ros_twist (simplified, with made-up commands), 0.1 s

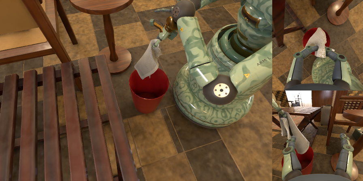R 328 -233 533, 98 20 -7, 21 -97 9, 83, tips 0 -50 96, 0 49 97. L 423 -77 545, 33 -27 -91, -62 -78 0, 1, tips 0 10 94, 0 -2 91. Camera 629 339 996, -15 -46 -88, -96 29 1

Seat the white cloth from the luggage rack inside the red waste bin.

right_twist: {linear: {x: 0.000, y: 0.000, z: 0.000}, angular: {x: 0.00, y: 0.00, z: 0.00}}
right_gripper: {position: 0.083}
right_thumb: {thumb_x: 0.000, thumb_y: 0.000, thumb_z: 0.000}
right_index: {index_x: 0.000, index_y: 0.000, index_z: 0.000}
left_twist: {linear: {x: -0.065, y: 0.061, z: -0.040}, angular: {x: 0.00, y: 0.00, z: 0.00}}
left_gripper: {position: 0.000}
left_thumb: {thumb_x: 0.000, thumb_y: 0.000, thumb_z: 0.000}
left_index: {index_x: 0.000, index_y: 0.000, index_z: 0.000}
